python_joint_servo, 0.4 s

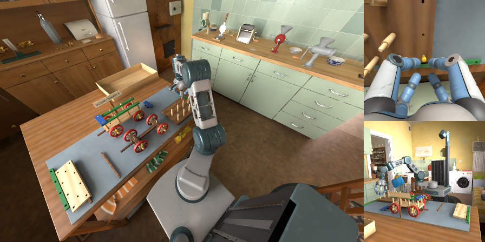R joints 65 -44 35 81 14 53 6, 576 -376 880, 11 -19 -98, 78 -60 21, 31, tips 0 -25 157, 24 0 157, 0 25 157, -25 0 157. Torso joints 525. Base. Camera -2 114 1490, 47 -40 -79, -65 -76 0
arm.servo_j([1.131, -0.772, 0.614, 1.417, 0.238, 0.923, 0.102])
arm.gripper.move(0.031)
arm.move_thumb(0.000, -0.025, 0.157)
arm.move_index(0.024, 0.000, 0.157)
arm.move_middle(0.000, 0.025, 0.157)
arm.move_ring(-0.025, 0.000, 0.157)
torso.move(0.525)
base.move(0.000, 0.000, 0.000)

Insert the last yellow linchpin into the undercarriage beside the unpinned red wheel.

arm.servo_j([1.124, -0.765, 0.635, 1.407, 0.244, 0.911, 0.099])
arm.move_thumb(0.000, -0.024, 0.157)
